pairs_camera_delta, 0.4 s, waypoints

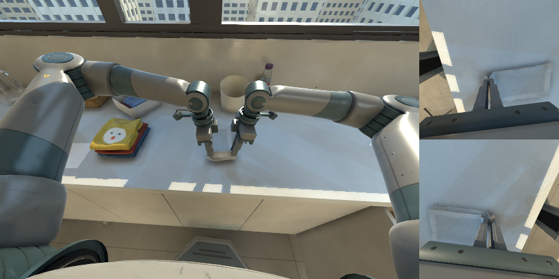R 104 49 597, -14 68 72, 0 73 -69, 10. L 3 53 589, 14 68 72, 1 -73 69, 6. Base. Head 6 48. Camera 525, 0 -67 -74

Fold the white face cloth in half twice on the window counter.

R: position x=-1 y=-42 z=-3 rotation rx=+1.0 ry=+0.2 rz=+0.0 grip=-2 | L: position x=-1 y=-45 z=-3 rotation rx=+0.9 ry=-0.2 rz=-0.3 grip=-1 | base forward=+0 left=+0 turn_left=+0.0
